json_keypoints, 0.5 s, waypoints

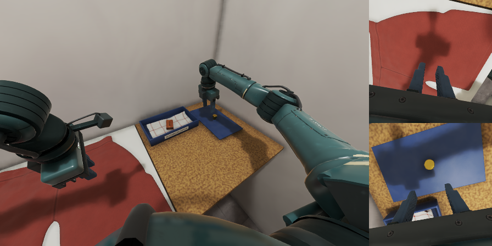R 613 -316 908, 3 -16 -99, -98 -19 0, 56. L 338 158 980, 21 6 -98, -94 -27 -22, 22. Base. Head -17 40. Camera 111 -25 1271, 73 -22 -64, -29 -96 0
{"right": {"points": [609.4, -296.0, 1025.8, 650.3, -308.6, 907.5, 575.9, -322.7, 907.5]}, "left": {"points": [312.2, 150.7, 1096.9, 318.0, 152.7, 975.2, 357.4, 163.9, 984.5]}, "base": [0.0, 0.0, 0.000], "head": [-0.297, 0.698]}

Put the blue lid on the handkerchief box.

{"right": {"points": [609.3, -331.6, 1019.3, 648.8, -347.7, 901.0, 573.5, -355.0, 901.0]}, "left": {"points": [312.1, 150.8, 1096.7, 317.9, 152.8, 975.0, 357.3, 164.1, 984.3]}, "base": [0.1, 0.0, 0.000], "head": [-0.299, 0.699]}
